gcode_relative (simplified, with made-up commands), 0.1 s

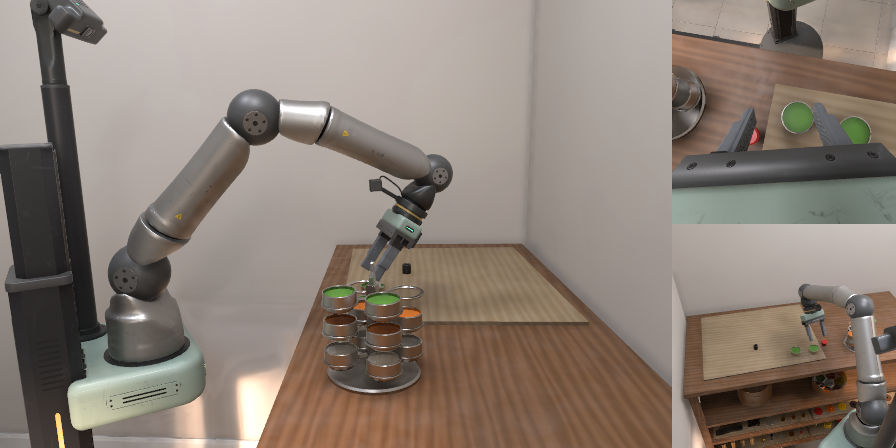R 458 -186 106, -54 16 -82, 28 96 0, 68. Base. Camera -73 -1094 406, 44 88 -19, 89 -45 -3

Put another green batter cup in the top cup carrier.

G91 G1 X2.8 Y4.1 Z-3.0 A0.1 B0.0 C1.7 S67.5
